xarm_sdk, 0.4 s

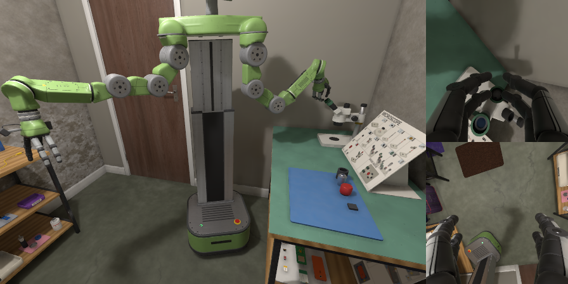R 431 -697 996, 15 2 -99, -58 -81 -11, 126, tips 18 -74 147, 18 74 147, -18 74 147, -18 -74 147. L -59 714 1057, -39 52 -76, -24 74 63, 17, tips 19 16 147, 18 -16 147, -18 -17 146, -18 16 146. Base. Camera 1150 -123 1348, -90 9 -42, 11 99 -3
right.set_servo_cartesian([431.2, -697.4, 995.9, -173.9, -6.0, -36.2])
right.set_gripper_position(850)
right.move_thumb(18.4, -73.9, 146.7)
right.move_index(18.4, 73.7, 146.7)
right.move_middle(-18.4, 73.7, 146.7)
right.move_ring(-18.4, -73.7, 146.7)
left.set_servo_cartesian([-58.8, 714.4, 1057.0, 140.2, -9.4, -154.0])
left.set_gripper_position(111)
left.move_thumb(18.7, 16.2, 146.6)
left.move_index(18.4, -16.3, 146.8)
left.move_middle(-18.4, -16.9, 146.0)
left.move_ring(-18.4, 16.4, 145.9)
base.move(0.0, 0.0, 0.0)

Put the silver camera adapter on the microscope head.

right.set_servo_cartesian([431.5, -696.4, 996.6, -173.9, -6.0, -36.2])
right.move_ring(-18.4, -73.6, 146.7)
left.set_servo_cartesian([-53.1, 696.7, 1072.1, 140.2, -9.4, -154.0])
left.set_gripper_position(320)
left.move_thumb(18.7, 33.6, 146.6)
left.move_index(18.4, -33.4, 146.8)
left.move_middle(-18.4, -33.7, 146.5)
left.move_ring(-18.4, 33.3, 146.6)
